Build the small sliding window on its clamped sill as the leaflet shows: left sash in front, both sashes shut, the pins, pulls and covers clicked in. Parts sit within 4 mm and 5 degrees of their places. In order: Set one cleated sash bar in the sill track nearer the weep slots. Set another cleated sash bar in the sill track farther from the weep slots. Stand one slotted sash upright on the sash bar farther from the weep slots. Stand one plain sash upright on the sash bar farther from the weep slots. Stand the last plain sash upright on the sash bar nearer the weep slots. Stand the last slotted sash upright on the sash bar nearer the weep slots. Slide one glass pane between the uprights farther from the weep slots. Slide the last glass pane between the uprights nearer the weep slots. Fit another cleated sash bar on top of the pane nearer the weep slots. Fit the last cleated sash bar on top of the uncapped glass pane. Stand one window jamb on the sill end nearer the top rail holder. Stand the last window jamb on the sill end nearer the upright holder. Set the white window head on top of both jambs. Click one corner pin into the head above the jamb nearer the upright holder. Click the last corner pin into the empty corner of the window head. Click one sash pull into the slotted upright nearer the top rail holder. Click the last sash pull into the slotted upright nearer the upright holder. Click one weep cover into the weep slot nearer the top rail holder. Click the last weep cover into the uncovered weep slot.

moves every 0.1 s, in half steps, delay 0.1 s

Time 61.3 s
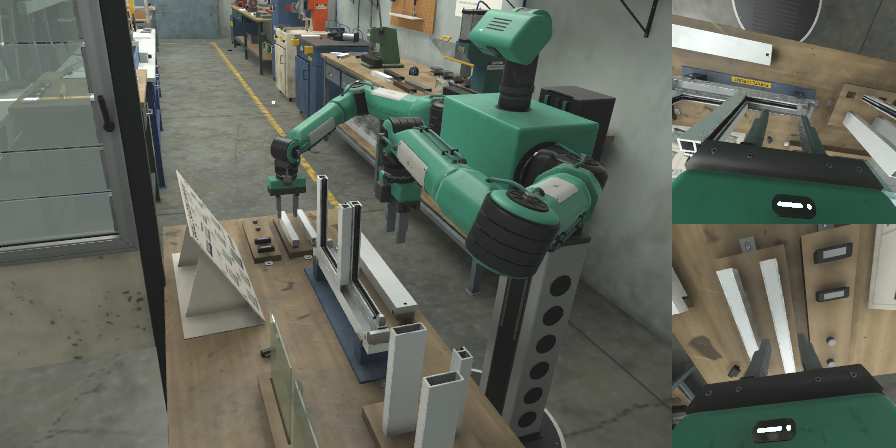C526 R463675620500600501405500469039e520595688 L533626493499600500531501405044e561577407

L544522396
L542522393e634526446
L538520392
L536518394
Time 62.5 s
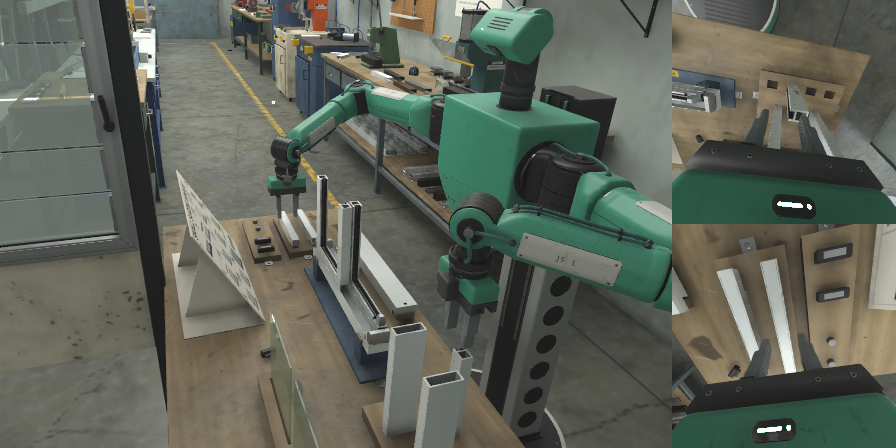C526 R463675620500600501405500469039e520595688 L554639426499600500531501405044e639592391

L505544481
L501558496
L501556502
L501544502
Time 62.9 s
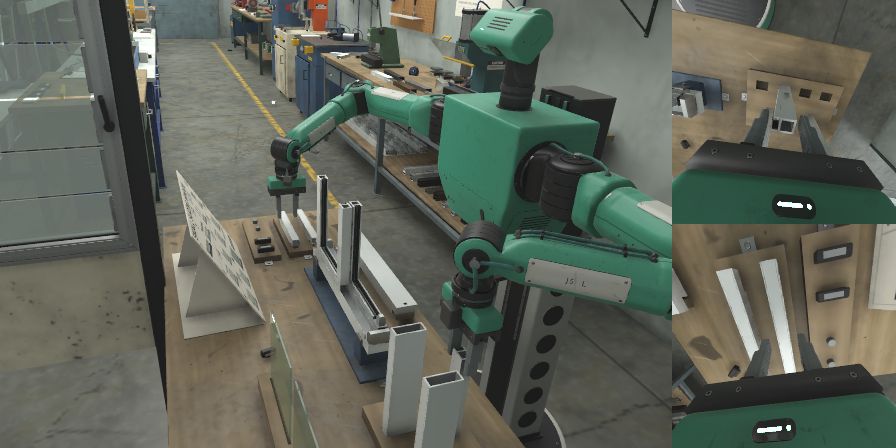C526 R463675620500600501405500469039e520595688 L555649423499600500531500405044e643593392

L502524501
hold
hold
L502496501499500502476
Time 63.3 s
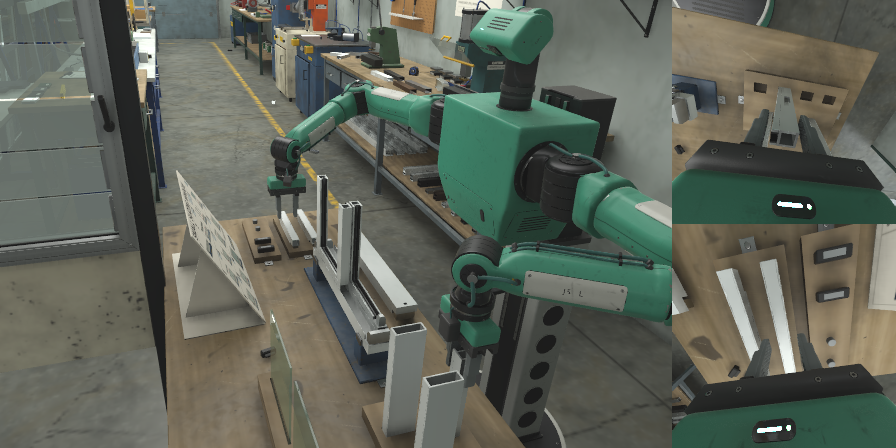C526 R463675620500600501405500469039e520595688 L555654423499600500531500405044e643593392

hold
hold
hold
L501498502
hold
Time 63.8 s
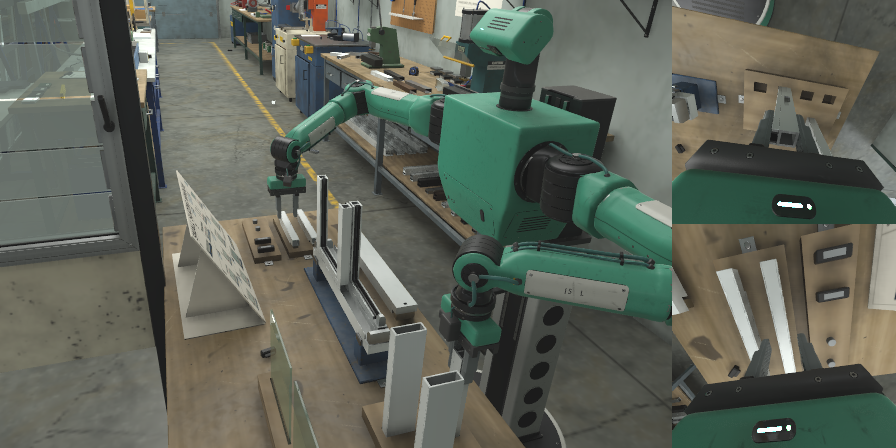C526 R463675620500600501405500469039e520595688 L555654423499600500531500405030e644593392

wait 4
L501498502
hold
hold
hold
L499480502
L499464502
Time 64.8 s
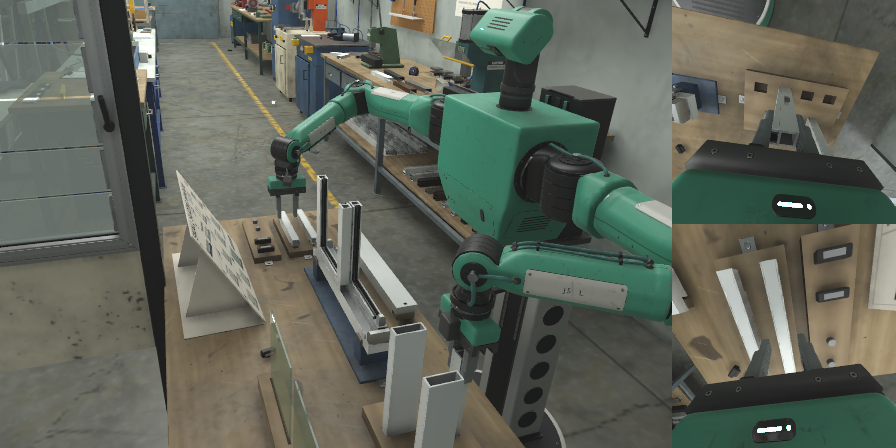C526 R463675620500600501405500469039e520595688 L555654423499600499531500405030e643593392

L498456506
L496456514
L487452536
L475452556
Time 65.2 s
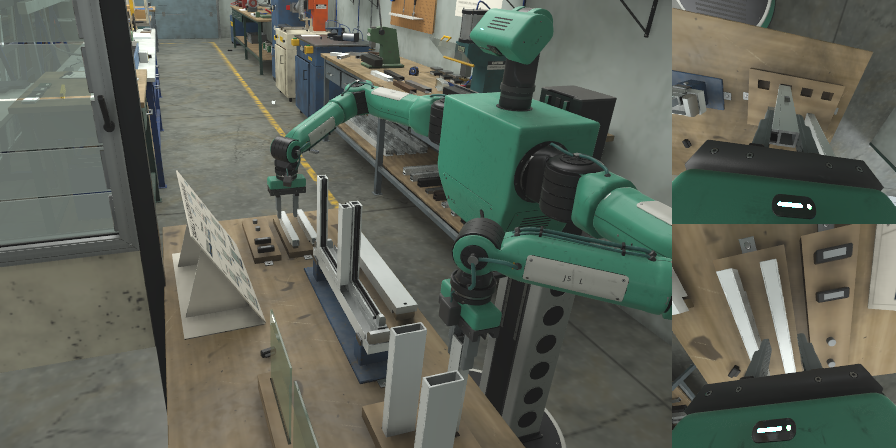C526 R463675620500600501405500469039e520595688 L554646424499600500531500405030e642593392

L467450572
L461448579
L458448582e394474493
L458448580e391466498
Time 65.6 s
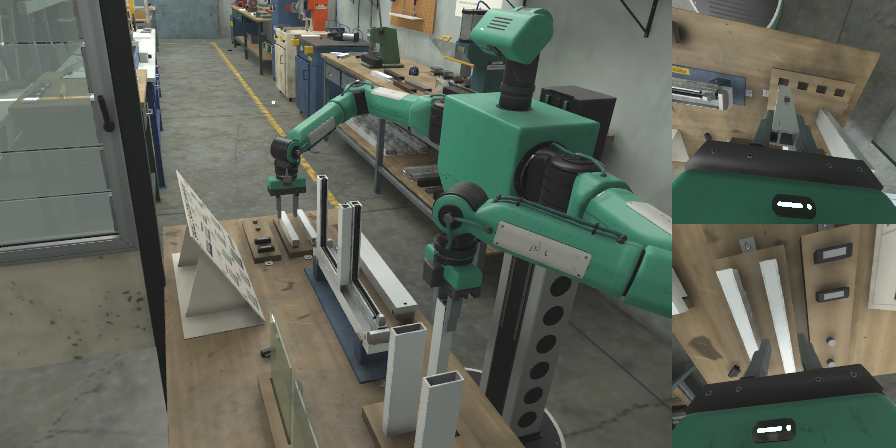C526 R463675620500600501405500469039e520595688 L547635438499600499531500405030e626592389

L457448578e391464505
L455450577
L453454579
L452462581
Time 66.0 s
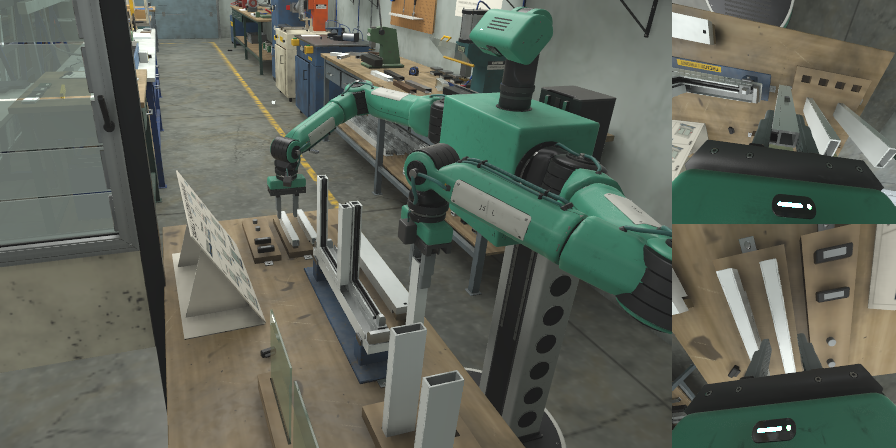C526 R463675620500600501405500469039e520595688 L538625455499600500531500405030e603585390

L454476581
L460490574
L471500556e433484528
L482504539
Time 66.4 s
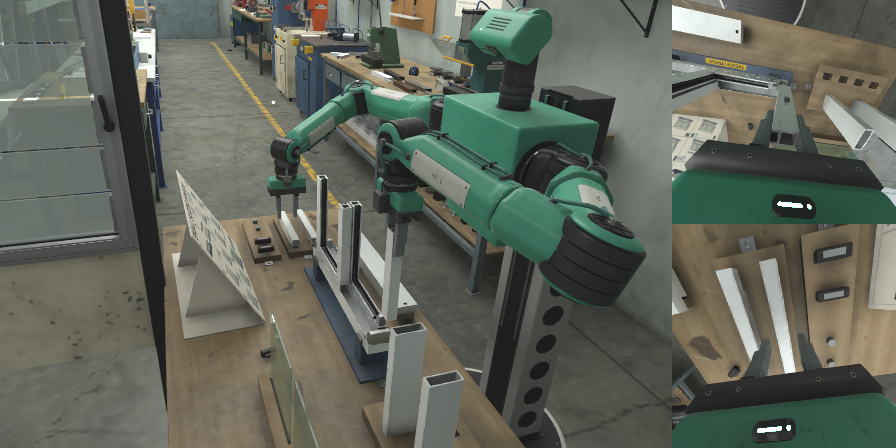C526 R463675620500600501405500469039e520595688 L528620471499600500531500405030e581580396

L493502519
hold
hold
hold
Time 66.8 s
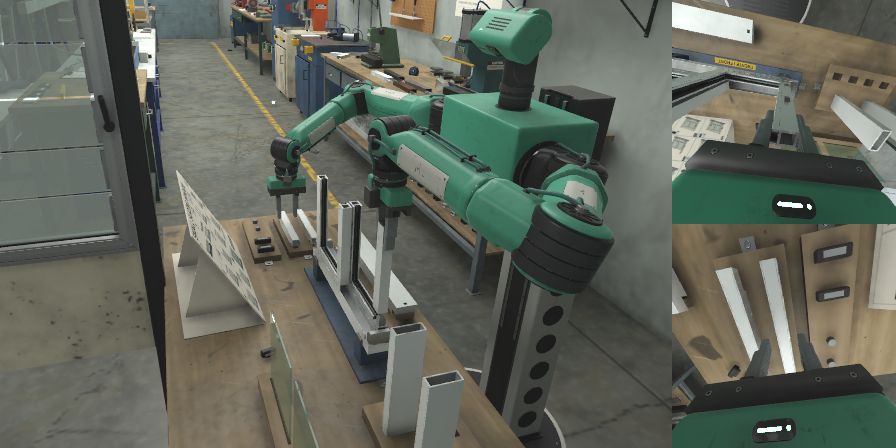C526 R463675620500600501405500469039e520595688 L525620477499600500531500405030e575578399

hold
hold
L504498499
L505498497
hold
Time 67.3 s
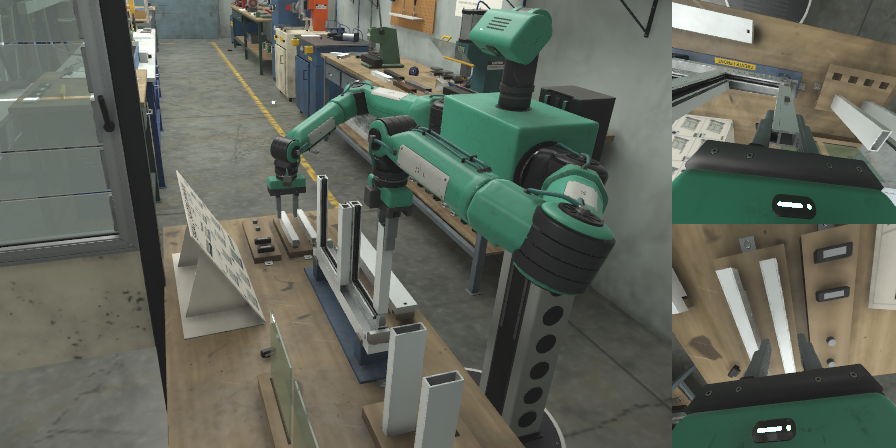C526 R463675620500600501405500469039e520595688 L525621477499600500531500405030e575578399

hold
hold
L502510499
L505520497
L505528497
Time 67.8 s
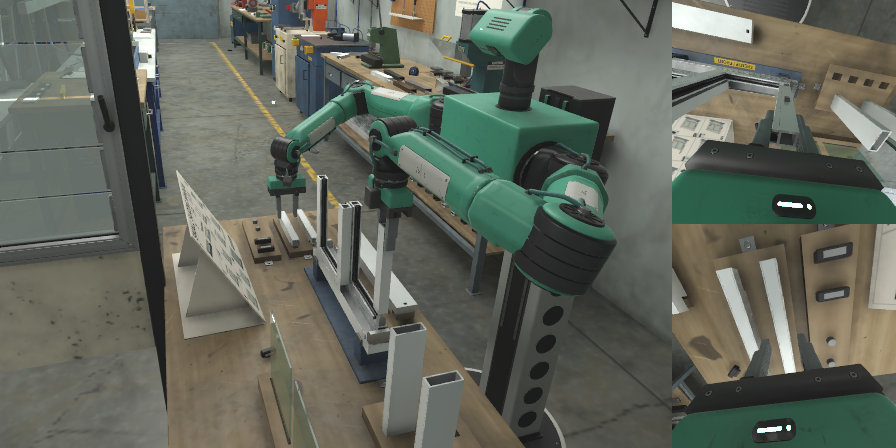C526 R463675620500600501405500469039e520595688 L525621477499600500531500405030e575579398

L505528497
L504526499
L502522501
L502514501
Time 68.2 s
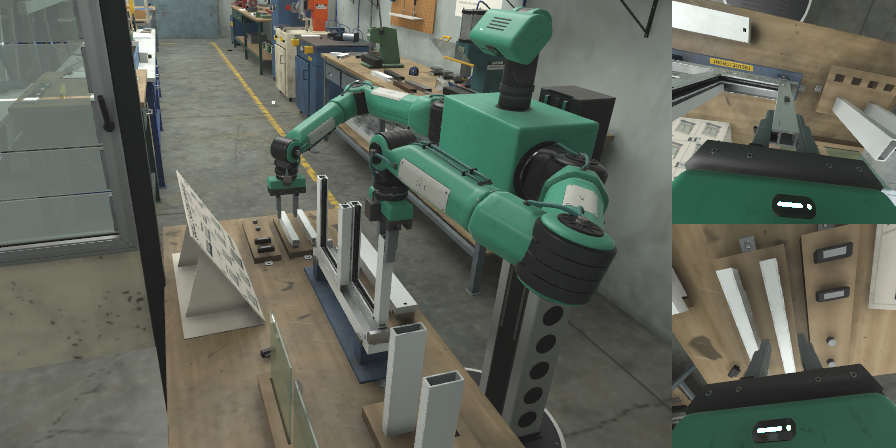C526 R463675620500600501405500469039e520595688 L525627476499600500531500405030e576582398

hold
hold
L502502499500500500514
hold
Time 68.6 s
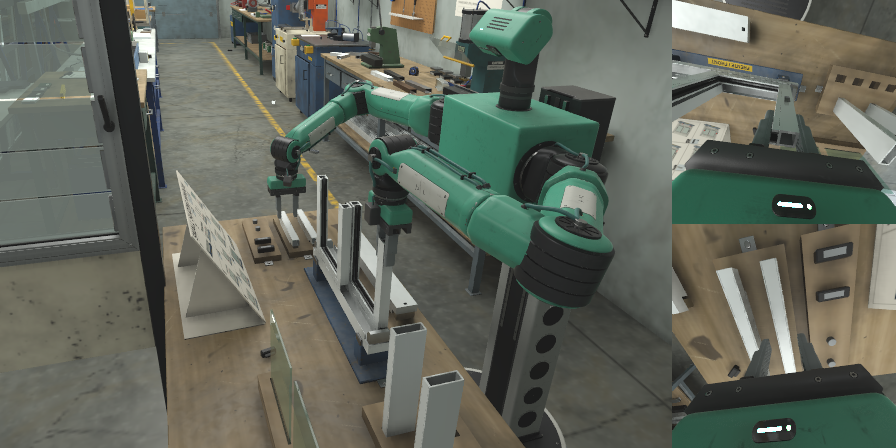C526 R463675620500600501405500469039e520595688 L525629476499600500531500405030e576583398

hold
hold
hold
hold
hold
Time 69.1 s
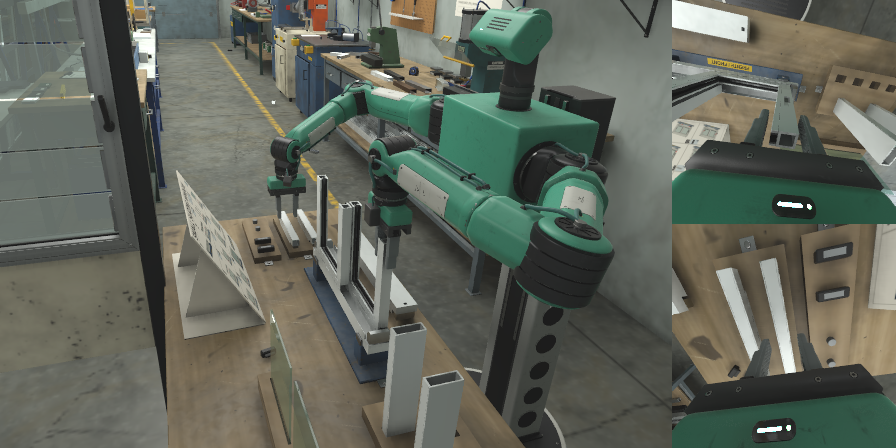C526 R463675620500600501405500469039e520595688 L525629476499600500531500405044e576583398

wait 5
L517486505
L533474509
L541468511
L542470507500504500500
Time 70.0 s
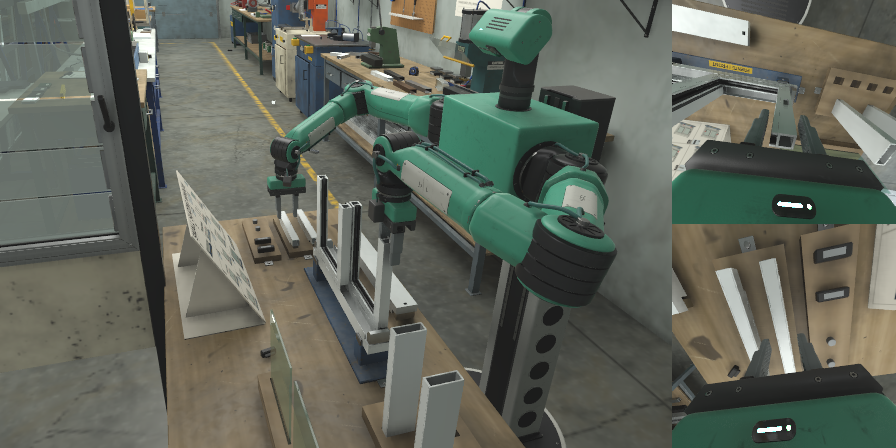C526 R463675620500600501405500469039e520595688 L528627477499600500531500405044e576581397

L537478487500514500500
L528488462500522500500
L523498442500530500500
L516504430500536500486
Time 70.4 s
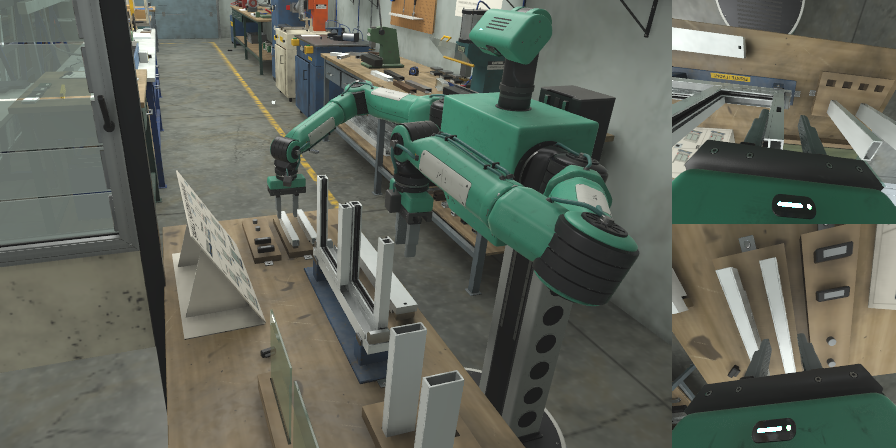C526 R463675620500600501405500469039e520595688 L535622475498600500522500402044e583580395

L500508428500538500500
L483510430501538498500
L465512435500538500500e526512494
L453514442500538500500e509506498
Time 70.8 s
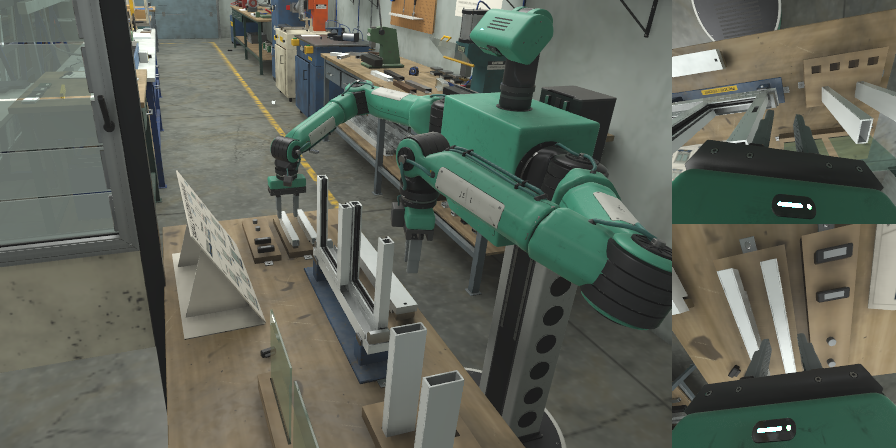C526 R463675620500600501405500469039e520595688 L535624460499600501495500400030e596585391

L447514449498540499500
L444514454498540501500
L440514460499538502500
L438514461500538500500
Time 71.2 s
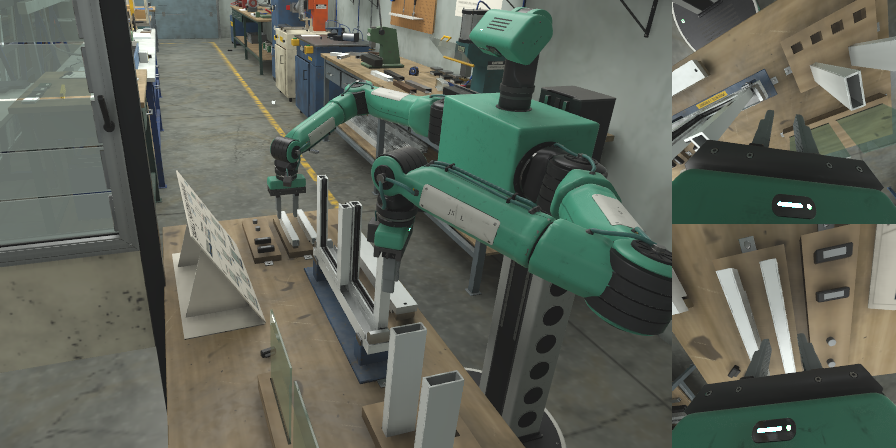C526 R463675620500600501405500469039e520595688 L524627448499600500467500405030e596587390

L435514464498538499500
L434514468498538501500
L433514472499538502500e455502513
L432514474499540502500e457500514
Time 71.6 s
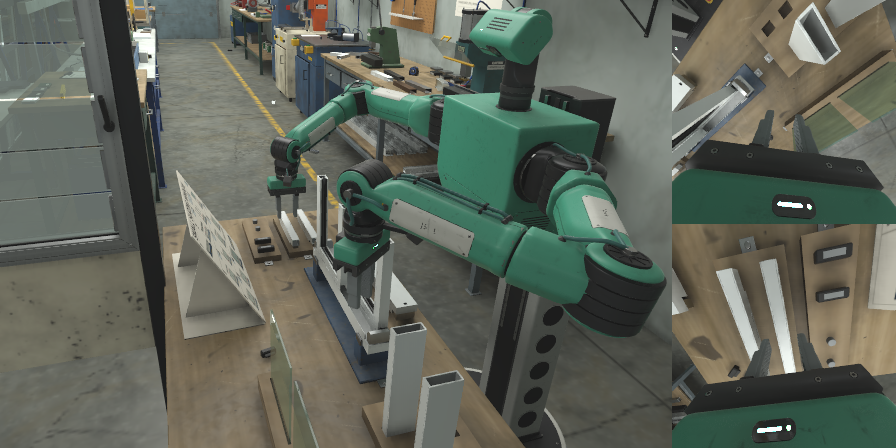C526 R463675620500600501405500469039e520595688 L510631441500600500443500418030e589589392

L432514476499538502500
L431514480499538502500
L430512484499538502500
L430516484498538501500
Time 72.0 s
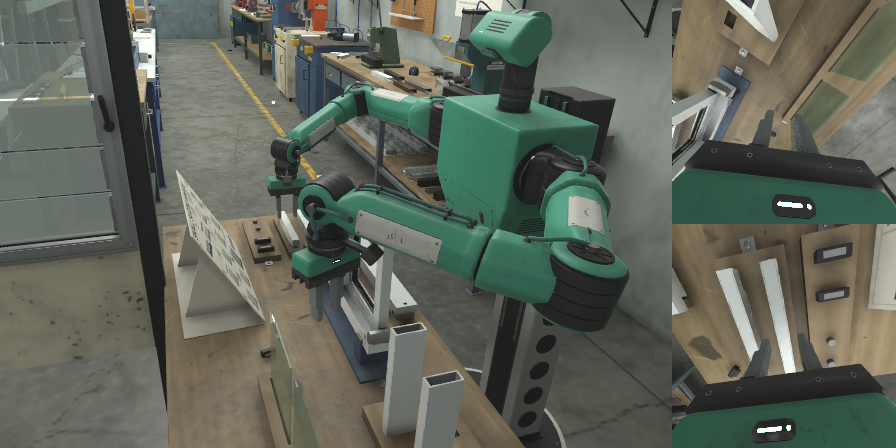C526 R463675620500600501405500469039e520595689 L495634436500600501422500437030e579590396

L432518482498538501500
L438520484499536502500
L454522488499528502500e464504520
L471524492499518502500
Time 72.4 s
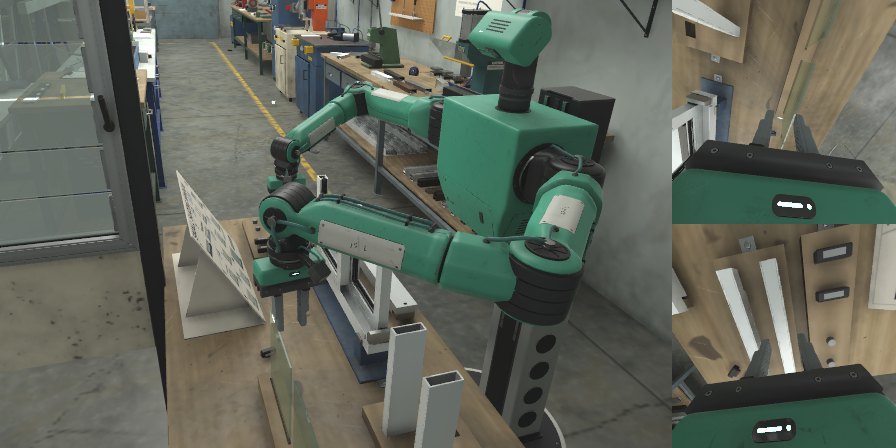C526 R463675620500600501405500469039e520595689 L480638432500600500408500461030e569592401

L488538497
L498556499500502500500
L501554498
L502542501
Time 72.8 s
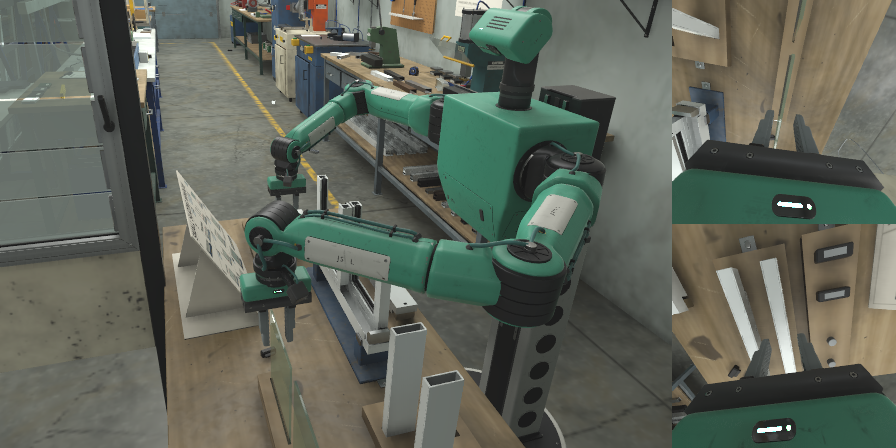C526 R463675620500600501405500469039e520594688 L476646431500600500405500469030e566594402

L504522501
hold
L502498499
L502498499500500500470
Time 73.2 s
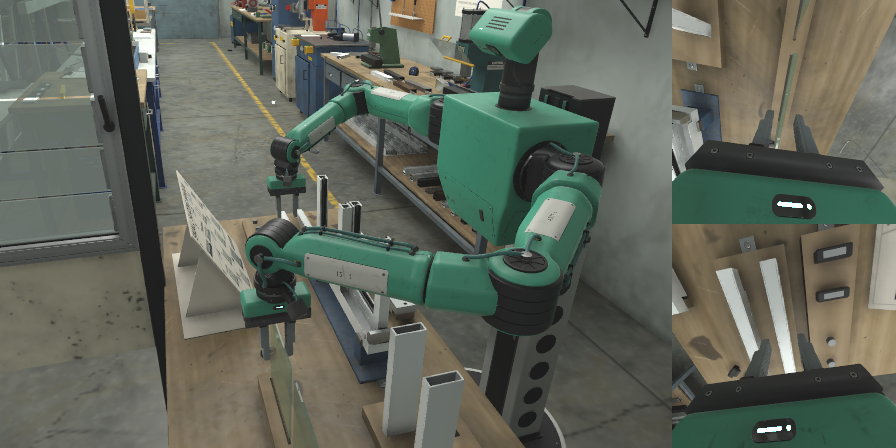C526 R463675620500600501405500469039e520594688 L476652431500600500405500469030e566597402

hold
L502498501
hold
hold
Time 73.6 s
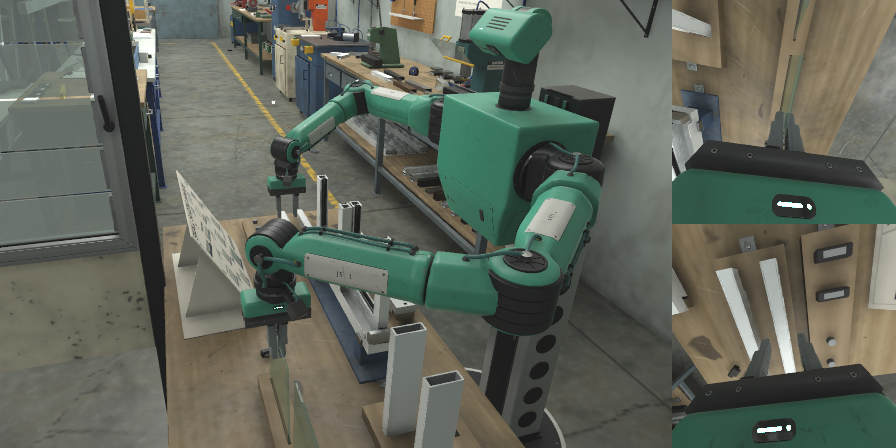C526 R463675620500600501405500469039e520594688 L476652431500600500405500469004e566597402

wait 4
L501496502
hold
hold
hold
L502478499
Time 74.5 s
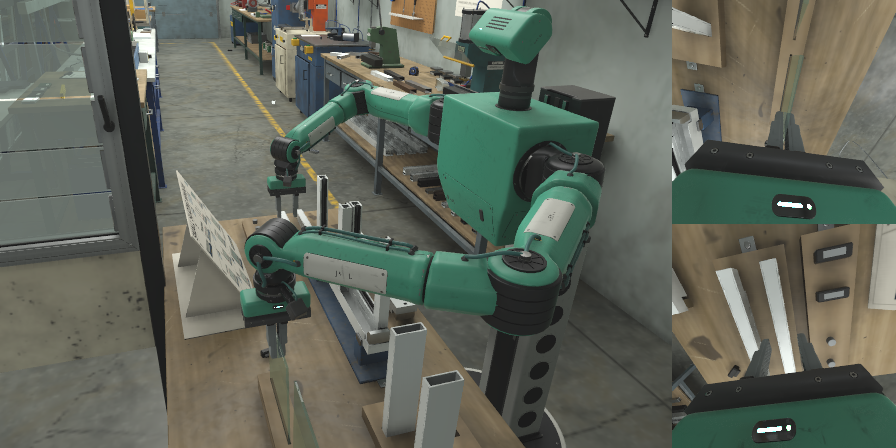C526 R463675620500600501405500469039e520594688 L476652431500600500405500469004e565597403

L502458499
L504446501
L504444507499500502500e496474501
L508438527e490472506
